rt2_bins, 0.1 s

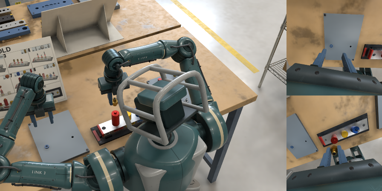R 319 38 184, 0 -1 -100, -15 -99 0, 21. L 378 314 146, 1 0 -100, -19 -98 0, 50. Base. Camera -505 400 1138, 60 -36 -72, -48 -87 3

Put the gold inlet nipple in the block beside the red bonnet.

0 129 138 115 128 129 145 255 128 128 128 128 128 128 138 128 128 128
